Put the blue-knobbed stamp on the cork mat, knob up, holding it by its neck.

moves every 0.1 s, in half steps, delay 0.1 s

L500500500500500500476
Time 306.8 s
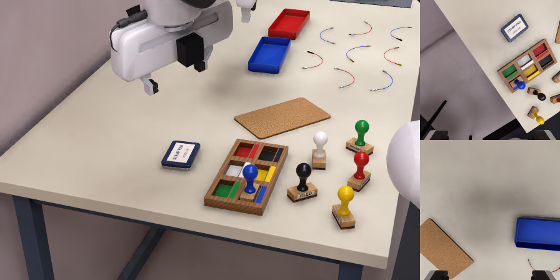C531 R520640623491600496519505598080e628537601 L486615487502599516578489562080e568542395

L520512505501496503500
L549530513501492507500
L572548520502490510500
R500500500 L580558523504490511500
L580566523504488511500
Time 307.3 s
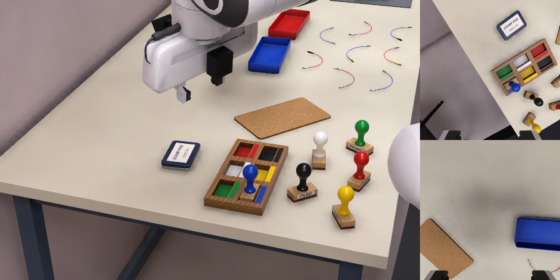C531 R520640624492600496520505598080e628537601 L497623490495598517574492566056e572542392

L578572522504488511500
L573578524504490511500
L563584522505490509500
L548590520505490509500
L534592517504488511500
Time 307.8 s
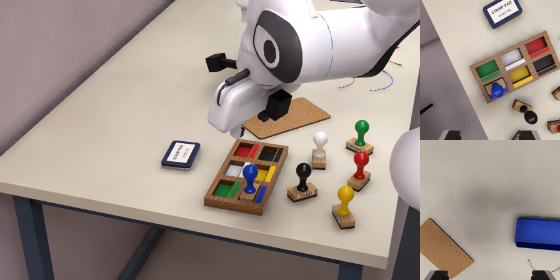C531 R520639623492600496520505598080e628537601 L516644496484597519567497574056e577539398

L518584515504488511500
L504570511504490511500
L498546504503494508500
L499520502503498503500
hold
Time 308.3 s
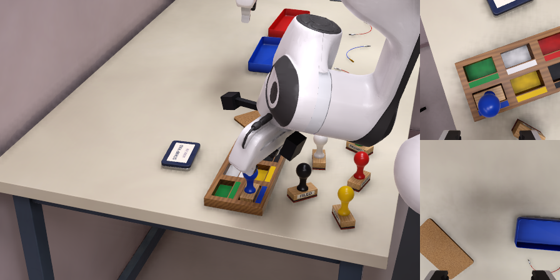C531 R520640623492600496520505598080e628537601 L520661499474595519560500580056e575534426

hold
L499504502
L494516504
L486530507
L485538509
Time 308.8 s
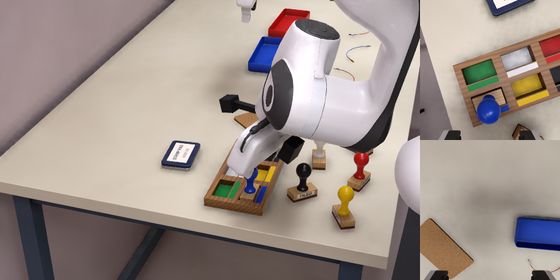C531 R520639623491600497520505598080e628537601 L519664500474594520560500580056e573534430

L488538508
L490536507
L489534506
L492528507
L496520505
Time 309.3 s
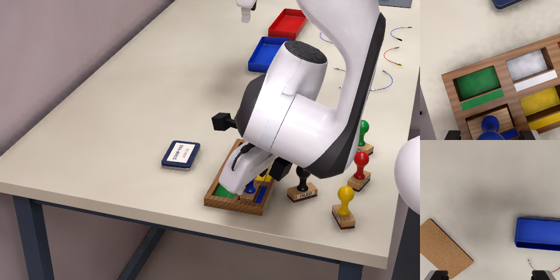C531 R520640623491600497520505598080e628537601 L516673502474594520560500580056e566538448

hold
hold
hold
L500502500500500500460
L500502500500500500460
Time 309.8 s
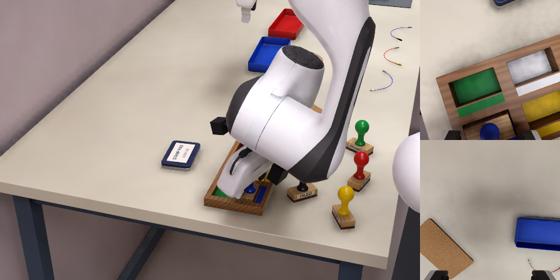C531 R520640623491600496520505598080e628537601 L515675502474595520560500580056e566540453

L500500500500500500460
hold
L500500500500500500465
hold
hold
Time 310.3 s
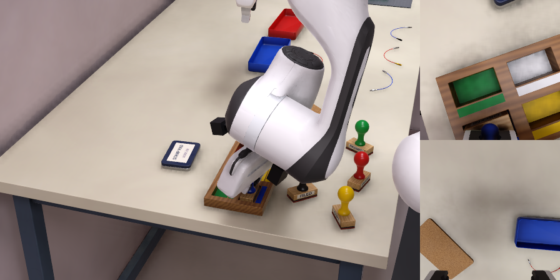C531 R520640623491600496520505598080e628537601 L515675502474595520560500580016e566540454

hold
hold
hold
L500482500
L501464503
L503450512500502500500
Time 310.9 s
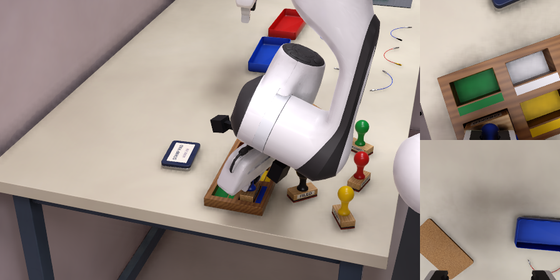C531 R520640624492600496520505598080e628537601 L515673502474594520560500580015e566539451

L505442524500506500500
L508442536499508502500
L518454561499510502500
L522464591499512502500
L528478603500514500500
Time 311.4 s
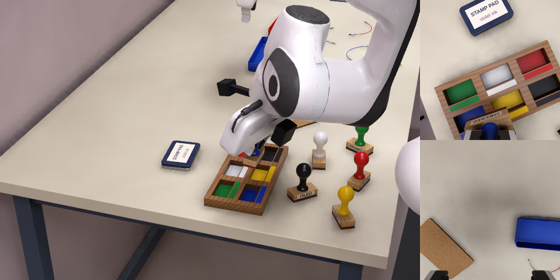C531 R520639623491600497519505598080e628537601 L518661511475594521565500576015e574535437

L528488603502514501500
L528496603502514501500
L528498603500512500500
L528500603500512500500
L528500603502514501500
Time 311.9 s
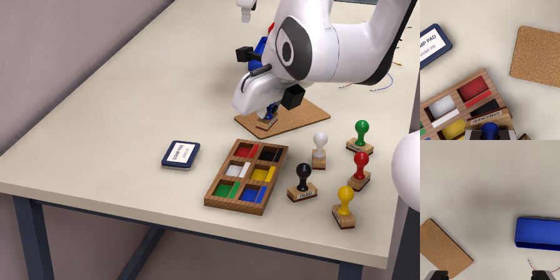C531 R520640623491600496520505598080e628537601 L526658542479595523574500567015e575537451

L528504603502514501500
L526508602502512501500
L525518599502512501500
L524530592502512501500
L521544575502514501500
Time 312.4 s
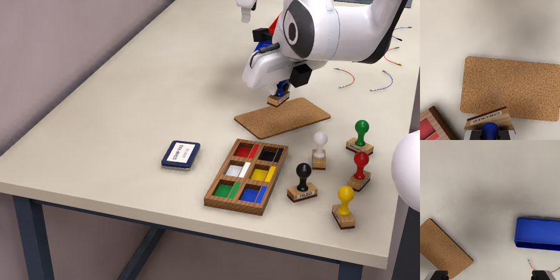C531 R520639623491600496520505598080e628537601 L534661569481595526582501557015e574545468

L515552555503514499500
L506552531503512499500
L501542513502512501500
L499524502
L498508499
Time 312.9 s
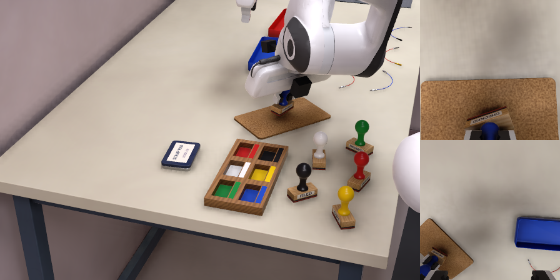C531 R520640623491600497520505598080e628537601 L537673580485595528588500547015e571555481

hold
hold
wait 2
L500502500498500499500
L500508500495500496500
L501512498492500494500
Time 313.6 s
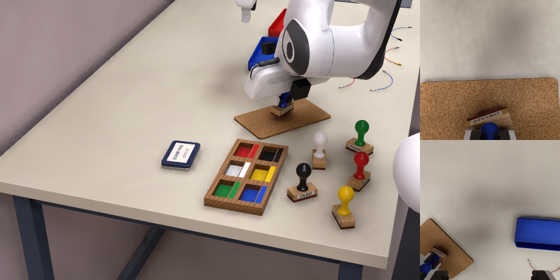C531 R520640623491600496520505598080e628537601 L537673580485595528588500547015e570556481

L499512497491500496500
R500500500 L503508499493500497500
L500506500
L498506499
L500500500
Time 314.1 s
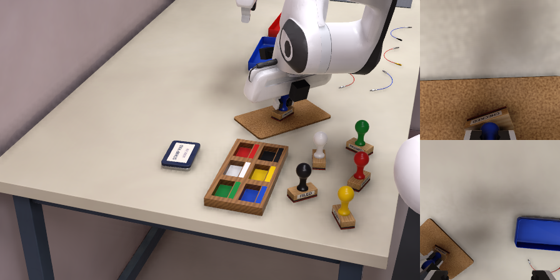C531 R520640623491600496520505598080e628537601 L537675580488597522588500547015e569557482

hold
hold
hold
hold
hold
L498500499500500500535
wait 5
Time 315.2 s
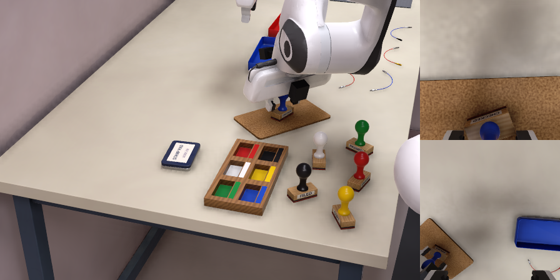C531 R520640623491600496520505598080e628537601 L537675580488597522588500547050e568557482

L500500500500500500530
L502478495
L505448489
L508418486
L509406484
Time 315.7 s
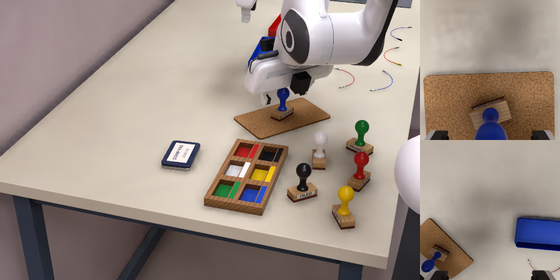C531 R520640623491600496520505598080e628537601 L538668578488597523588500547080e569554479

L508404486
L505412489
L502442495
L501476498
hold
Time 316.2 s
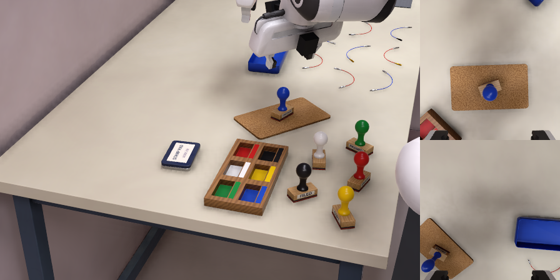C531 R520639623491600496520505598080e628537601 L539647575488597523588500547080e573544465

hold
hold
hold
hold
hold
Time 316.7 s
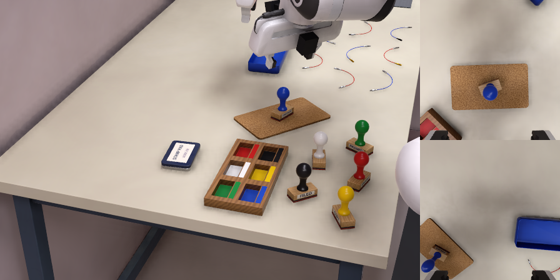C531 R520640623491600496520505598080e628537601 L539647575488597522588500547080e573544465

hold
hold
hold
hold
hold
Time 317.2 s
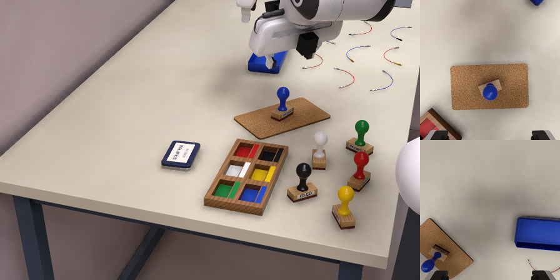C531 R520640623491600496520505598080e628537601 L539647575488597522588500547080e573544465

done
